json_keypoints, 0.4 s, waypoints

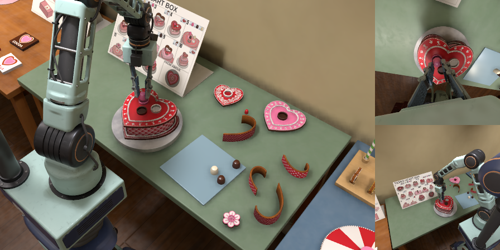R 410 141 134, -12 -6 -99, 48 -88 0, 24. Base. Camera -253 -627 1074, 51 44 -74, 65 -76 -1
{"arm": {"points": [424.2, 148.5, 252.4, 399.1, 160.2, 133.6, 420.1, 121.6, 133.5]}, "base": [0.0, 0.0, 0.000]}

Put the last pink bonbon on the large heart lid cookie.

{"arm": {"points": [423.9, 147.1, 250.2, 399.4, 158.9, 131.3, 420.1, 120.8, 131.2]}, "base": [0.0, 0.2, 0.000]}
